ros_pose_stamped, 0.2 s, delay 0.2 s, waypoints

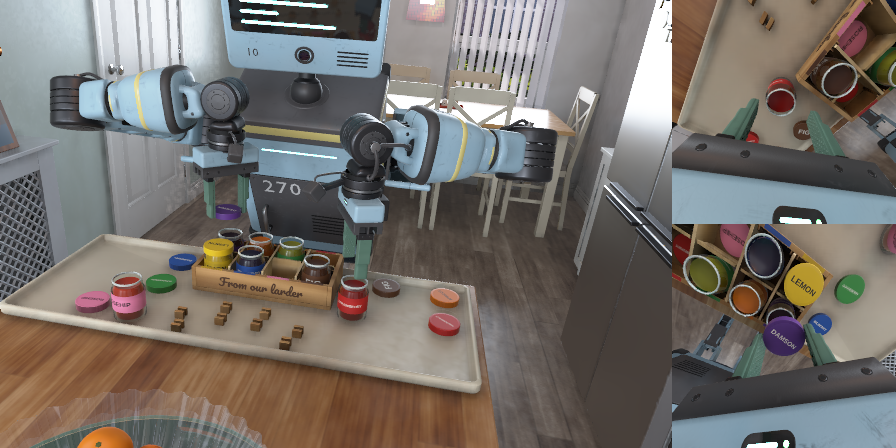R 382 -86 1034, 0 0 -100, 71 -71 0, 53. L 483 179 1013, -1 0 -100, -92 -39 1, 67. Base. Camera 1264 258 1409, -91 -14 -39, -18 98 7
right_pose: {position: {x: 0.3816, y: -0.0860, z: 1.0341}, orientation: {x: 0.924, y: 0.383, z: -0.002, w: 0.000}}
right_gripper: {position: 0.0529}
left_pose: {position: {x: 0.4825, y: 0.1785, z: 1.0133}, orientation: {x: 0.835, y: -0.551, z: -0.002, w: 0.004}}
left_gripper: {position: 0.0675}
base: {forward: 0.0000, left: 0.0000, turn_left: 0.000}

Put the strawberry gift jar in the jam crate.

right_pose: {position: {x: 0.3810, y: -0.0799, z: 1.0292}, orientation: {x: 0.923, y: 0.386, z: 0.001, w: -0.002}}
right_gripper: {position: 0.0420}
left_pose: {position: {x: 0.4861, y: 0.1812, z: 1.0062}, orientation: {x: 0.831, y: -0.556, z: -0.002, w: 0.001}}
left_gripper: {position: 0.0680}
base: {forward: -0.0007, left: -0.0002, turn_left: 0.000}
